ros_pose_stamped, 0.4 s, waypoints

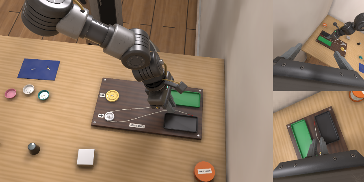R 629 -324 40, 36 19 -91, 47 -88 0, 12. L 472 -51 291, 62 -48 -62, -58 -81 4, 110. Camera 878 -731 887, -37 37 -85, 72 70 -1
right_pose: {position: {x: 0.6286, y: -0.3245, z: 0.0399}, orientation: {x: -0.949, y: -0.235, z: -0.205, w: 0.052}}
right_gripper: {position: 0.0120}
left_pose: {position: {x: 0.4722, y: -0.0508, z: 0.2909}, orientation: {x: 0.860, y: -0.268, z: 0.408, w: 0.152}}
left_gripper: {position: 0.1100}

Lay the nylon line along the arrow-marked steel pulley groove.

right_pose: {position: {x: 0.6282, y: -0.3246, z: 0.0511}, orientation: {x: -0.949, y: -0.235, z: -0.205, w: 0.052}}
left_pose: {position: {x: 0.4721, y: -0.0509, z: 0.2909}, orientation: {x: 0.860, y: -0.268, z: 0.408, w: 0.152}}
